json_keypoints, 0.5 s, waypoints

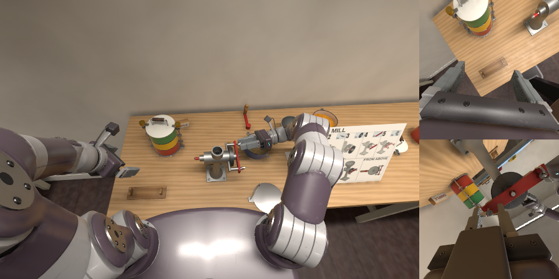R 455 -171 170, -11 98 -18, -90 -2 44, 35. L 302 257 342, 42 -12 -90, -65 -73 -21, 94. Base. Head -3 56. Camera 15 -5 865, 56 -3 -83, -5 -100 0
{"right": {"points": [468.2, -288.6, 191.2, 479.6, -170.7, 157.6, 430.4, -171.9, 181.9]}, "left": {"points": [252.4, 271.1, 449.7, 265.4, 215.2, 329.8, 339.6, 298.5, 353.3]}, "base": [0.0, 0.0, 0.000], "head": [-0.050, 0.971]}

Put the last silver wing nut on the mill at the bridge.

{"right": {"points": [464.8, -284.3, 193.3, 485.2, -165.9, 159.0, 420.4, -167.8, 185.1]}, "left": {"points": [251.1, 272.1, 449.7, 264.2, 216.2, 329.9, 338.4, 299.5, 353.4]}}
